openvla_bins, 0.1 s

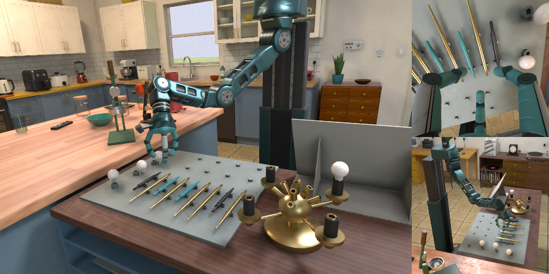R -153 65 955, -2 94 34, -27 -34 90, 58, tips 0 -37 153, 33 19 153, -32 19 153. Base. Camera 481, -6 -95 -31

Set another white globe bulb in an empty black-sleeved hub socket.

128 128 128 128 128 128 101 128 128 128 128 128 128 128 128 128 130 128 128
